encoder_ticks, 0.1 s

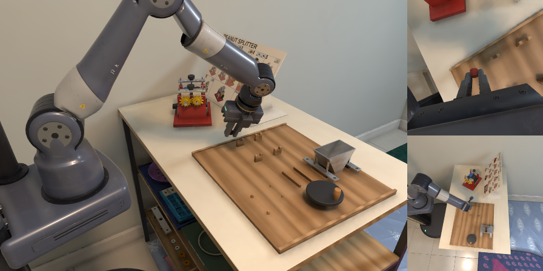R joints 22 50 78 26 67 -98, 524 -93 935, -2 45 -89, 88 -41 -23, 17. Torso joints 550. Base. Camera -72 -687 1423, 54 67 -51, 76 -65 -3
2303,2614,2934,2345,2809,931,17,550,0,0,2048

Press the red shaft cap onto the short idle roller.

2288,2570,3053,2556,2731,793,0,550,0,0,2048
